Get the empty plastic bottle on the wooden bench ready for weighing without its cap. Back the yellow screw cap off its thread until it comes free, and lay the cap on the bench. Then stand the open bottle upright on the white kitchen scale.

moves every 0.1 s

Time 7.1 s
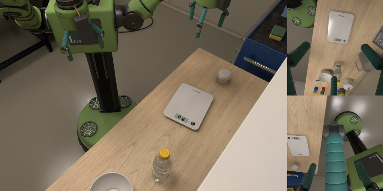C553 R455608380500600500400500494102e401585409 L550608405500600500600500506102e544585466

hold
R500500500500509500500e500496504 L500501499499501500500
R500500500500524500500 L499503497497503499500
R500500500500538500500 L497508493493506499500
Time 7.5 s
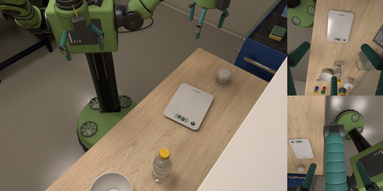C553 R455608380500600500401500510102e401584410 L550608405500600498600500504102e544585466

R500500500500544500500e500493507 L496512490489509498500e506507516
R500500500500545500500 L495517486486511497500e509511520
R500500500500545500500 L494519484484513497500e513517520
R500500501500545500500 L493520482482514497500
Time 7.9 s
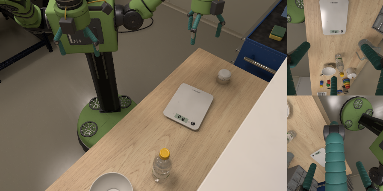C553 R455608380500600500421500561102e401582413 L548614400502598481599496491102e548589472

R501500500500545500500 L493520480482514496500
R501500500500545500500 L493520479482514496500
R500500500500545500500 L493520479482513496500
R500500500500545500500 L492521478482513496500
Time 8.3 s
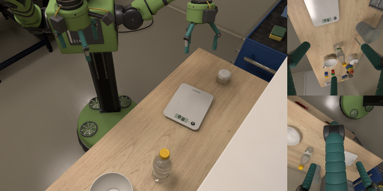C553 R455608380500600500464500593102e401580414 L546622393501591460596488476102e555600476

R499500500500545500500 L491521477482513495500e522548497
R500499500500545500500 L491522476482513494500
R500500499500545500500e502494509 L492522475482513494500
R501500499500540500500 L492520476484512495500e519575467
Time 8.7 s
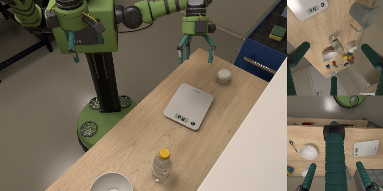C553 R455608380500600500519500598102e402579416 L543629384499580440590475465102e563618474

R500500500500532500500 L492516479487510496500e510579452
R500500500500526500500 L493513482490508496500e503570454
R499500499500523500500 L494512484491506496500e497554466
R499500500500527500500 L493515482490507496500e493547476
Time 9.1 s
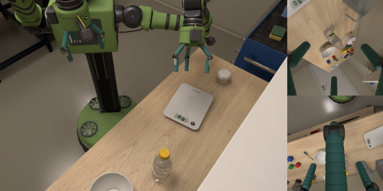C553 R455608380500600500550500587102e403578418 L540634378496572430585466460102e565643459

R500500501500534500500 L492519477487509495500e489549480
R500500501500541500500 L491522472485511493500
R501500500500544500500 L491525468483512492500
R500500499500545500500 L489526465483512491500
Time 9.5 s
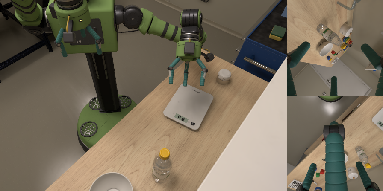C553 R455608380500600500585500553102e404577420 L536642368490558419576452456102e560661454

R500500500500545500500 L488526463483512491500
R500500500500545500500 L487526461483513491500
R500500501500545500500e501499501 L487527459484513490500
R500500500500545500500e499501498 L487529456484513490500
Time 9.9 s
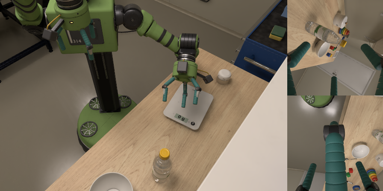C553 R455608380500600500600500501102e405576422 L532651354483543411563435457102e553675452

R500500499500545500500 L486529453485512489500
R499500499500545500500e499500499 L486530452486512489500
R499500500500545500500 L486529453487512489500
R500500500500545500500e499500498 L488525460489510490500
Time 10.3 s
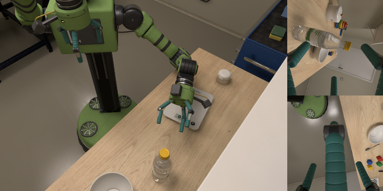C553 R455608380500600500586500448102e404576422 L526661338474530408547421461102e547683448

R500500500500545500500 L491518469492508492500
R500500500500535500500 L494510481495505495500
R500500500500521500500 L498505491
hold
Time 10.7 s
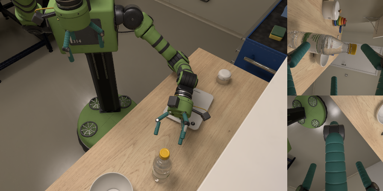C553 R455608380500600500560500420102e404576422 L524665331470526408540416463102e544684444

L500500500
hold
R500500500
L499504496
L498510491
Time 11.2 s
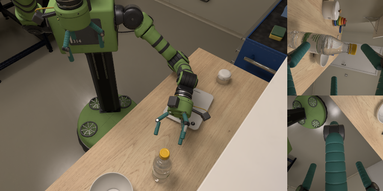C553 R455608380500600500560500420102e405576422 L524665331470526408540416463102e544684444

L496520482
L493530472
L491537466
L490540464e476511477
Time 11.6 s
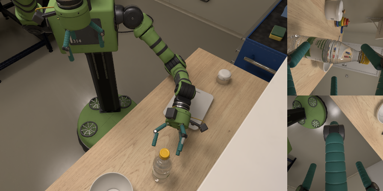C553 R455608380500600500560500420102e404576422 L522674323470526408540416463102e540687439

L491537467
L491533472
L494524480
L496516488
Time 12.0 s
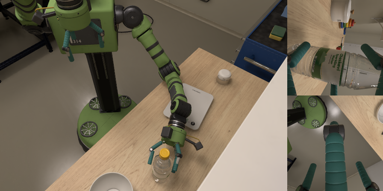C553 R455608380500600500560500420102e405576422 L519686312470526408540416463102e532689432

L499508494
L499504497500499500472
L500501498
L499500498
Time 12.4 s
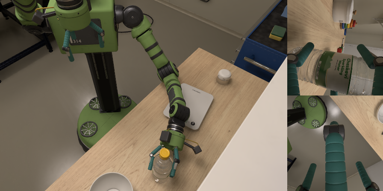C553 R455608380500600500560500420102e405576422 L518688310470526408540416463088e531689431

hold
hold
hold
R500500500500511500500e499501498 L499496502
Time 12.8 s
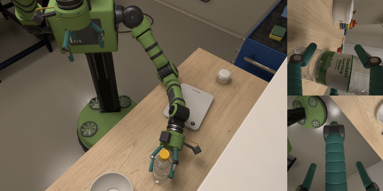C553 R455608380500600500560500420102e405576422 L518688310470526408541416463082e531689431

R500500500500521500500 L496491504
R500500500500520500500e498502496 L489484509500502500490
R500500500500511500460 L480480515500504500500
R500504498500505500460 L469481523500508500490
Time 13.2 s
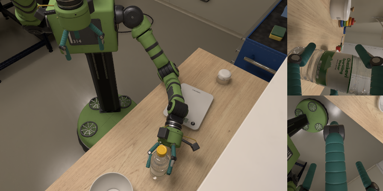C553 R455608380500600500543500409099e404576421 L515684313469526409540416462086e532689432

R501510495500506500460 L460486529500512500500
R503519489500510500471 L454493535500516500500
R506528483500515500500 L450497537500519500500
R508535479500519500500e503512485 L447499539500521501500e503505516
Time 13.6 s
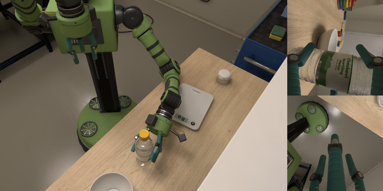C553 R456614377500600500532500405052e404578419 L500680325455526415533416457088e534691438

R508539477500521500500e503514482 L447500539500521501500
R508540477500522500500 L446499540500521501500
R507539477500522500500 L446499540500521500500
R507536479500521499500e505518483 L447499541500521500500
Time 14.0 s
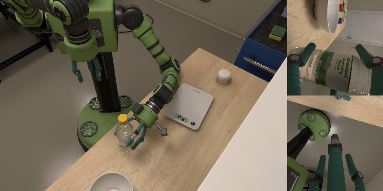C553 R458627369499600500507500400052e406583413 L482680339435526428522416450084e535692442

R506532482499519499500e504515484 L448500540500520500500
R505524486499515499500 L450500539500519500500
R504516492499510500500 L453502537501518501500
R504508497500505500500 L461501531501515502500
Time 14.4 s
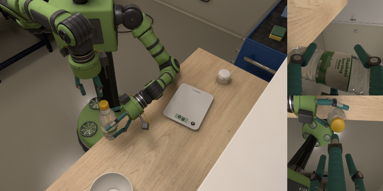C553 R460637363500600500487500401052e407588409 L466679351422527443510416447081e535693443

R501496503500498500500 L511501493500497500490
R501493503500496500500 L510501494
hold
hold
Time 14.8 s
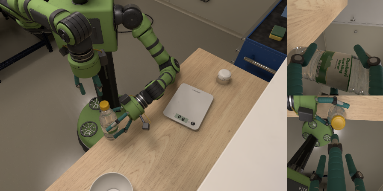C553 R459636364501600500489500401052e407588409 L468679350423527441511416447080e535693443

R503500500
Le505496500
L501501500e510492500
Le514488500
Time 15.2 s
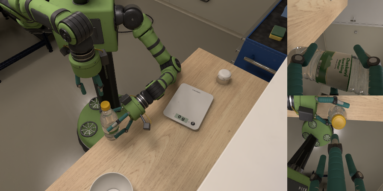C553 R460636364500600500489500401052e407588409 L469679350424527441511416447079e536692443

hold
hold
hold
hold
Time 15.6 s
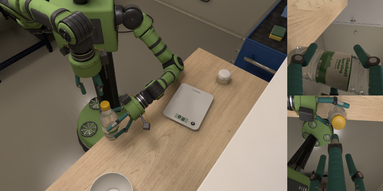C553 R460636364500600500489500401052e407588409 L468679350424527441511416447079e539690443

hold
R500499500 L500498500
R499493500e500493500 L500493500e500493500
R500484500e500484500 L500484500e500484500
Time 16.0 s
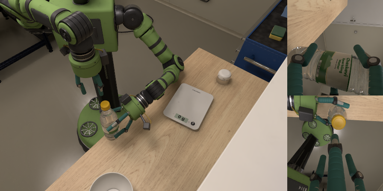C553 R460635364500600500489500401052e407587409 L468678350424527441511416447079e539689443

R500475500e501476500 L500475500e500476500
R500469500e502474500 L500469501e501472498
R500470500e501475500 L500469501500500500504e501472498
R500471500e501475500 L500471500e501473499
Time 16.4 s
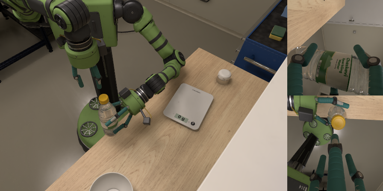C553 R460625364500600500489500401052e407579409 L469668350424527441511416447080e539680442

R500475500e500475500 L500475500e500475500
R500477500e500475500 L500477500e499476501
R500482500e498475499 L500482500e498478502
R500489500e498482499 Le498485502
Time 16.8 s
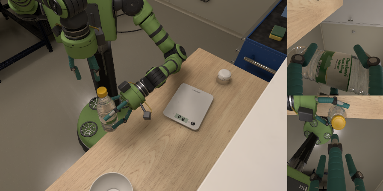C553 R460617364500600500489500401052e407570409 L469660350424527441511416447080e539672442

hold
hold
hold
hold
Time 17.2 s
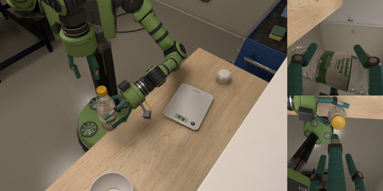C553 R460616364500600500489500401052e407568409 L469659350424527441511416447080e539670443

hold
R503506498 L498505502
R507514495500501500500 L496512503500499500500
R513527489500502500500e511520488 L494524505501498501500
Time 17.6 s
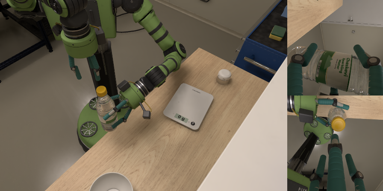C553 R461618363500600500489500401052e408569408 L468661350424527441511416447080e538670444

R517535485500503500500e515527485 L493531505501497502500
R516534485 L493530505
R512526489500502500500 L494523504500498501500
R507514494 L497512503
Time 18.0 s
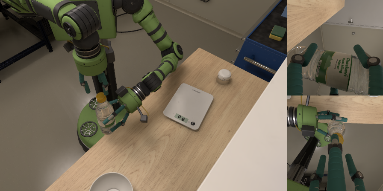C553 R466629358500600500486500401052e413578404 L466671352425526439514416447080e536675448

L498505502500499500500
R500501500
hold
hold
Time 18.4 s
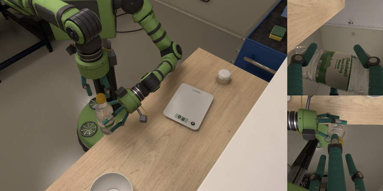C553 R467630358500600500485500401052e414579403 L465672352426526438515416447080e535675449

R499504498 L500500500
R499508498
R498514497
R498517497
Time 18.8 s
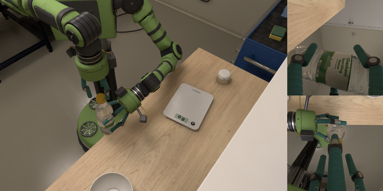C553 R466633357500600500485500401052e413579403 L465672352425526438515416447080e535675449

R498517498
R499512499500500500467
R500507500500499500500
R501503500500498500500
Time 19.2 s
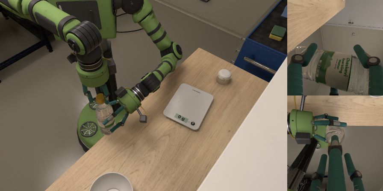C553 R466638356500600500485500401037e412580402 L465672352425526439515416447080e535675449

R500502500500496500500
R500501500500496500500
R500501500500496500500
R500501501500494500500
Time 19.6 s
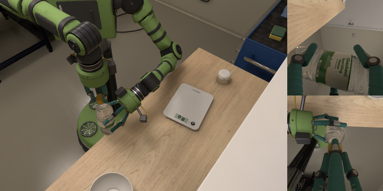C553 R466638356500600500488500401031e412580401 L465672352426526437515416447080e535675450

R500501501500485501500
R500501501500472500500
R500501500500455500500
R500501500500442500500
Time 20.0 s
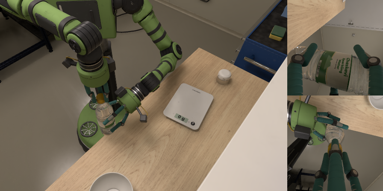C553 R466638357500600500516500401031e411581401 L465672352426526437515416448080e535675450

R500501500500434500500
R500500500500431500500
R500500500500431500500
R500500500500431500500
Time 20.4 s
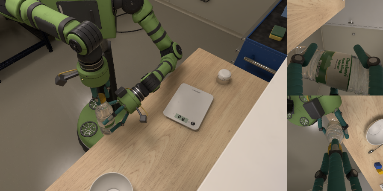C553 R466638357500600500582500443031e410583399 L465672352426526438514416448080e535675449

R500501500500431500500
R499501500500431500500
R499501500500431500500
R499501500501432500500
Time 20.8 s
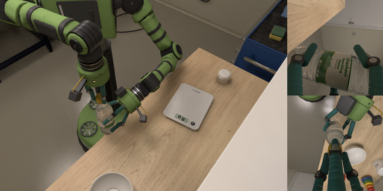C553 R466637357500600500597500523031e409586397 L465672352426526438514416448080e535675449

R499500500501432500500
R500500500501431500500
R500500500500431500500
R499501500500431500500
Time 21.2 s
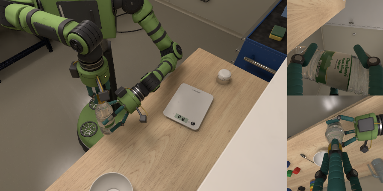C553 R466637357500600500549500587031e409588396 L465672352426526438514416447080e535675449

R499501500500432500500
R499501500501431500500
R499500500501431500500
R499501499501431500500
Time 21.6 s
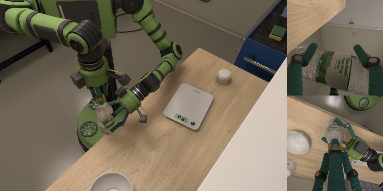C553 R466637357500600500468500595031e408590395 L465672352426526438514416447080e535675449

R499500500500432500500
R499500500500432500500e500502498
R499500500500432500500
R499501500500431500500
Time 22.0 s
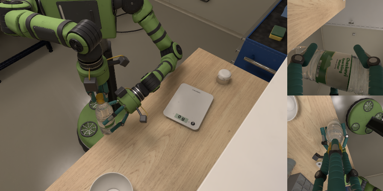C553 R466637357500600500409500540031e408591394 L465672352426526438514416447080e535675449

R500501500500431501500
R500500499500435501500
R500498499500455501500
R500496500500477500500
